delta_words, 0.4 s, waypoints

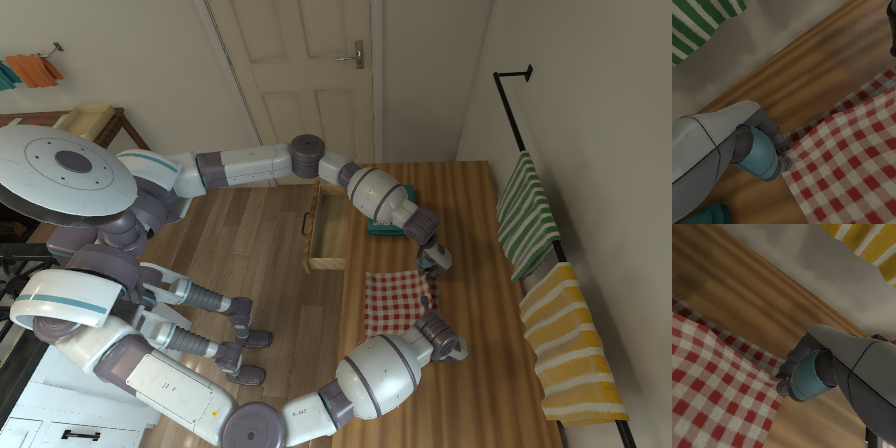R 174 1049 259, -35 94 4, 93 35 -7, 0, tips 20 51 153, 29 66 156, 5 64 154. L 186 1043 522, -35 94 3, -93 -35 8, 0, tips 22 -51 152, 29 -69 154, 6 -66 152. Base. Camera 1886, -10 81 58, 99 12 0

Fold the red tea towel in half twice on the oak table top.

R right 3 down 3 tipaway 0t503521492i499483493m501494497 L right 2 down 3 near 1 tipaway 0t502486495i499511496m500501499 B500500500
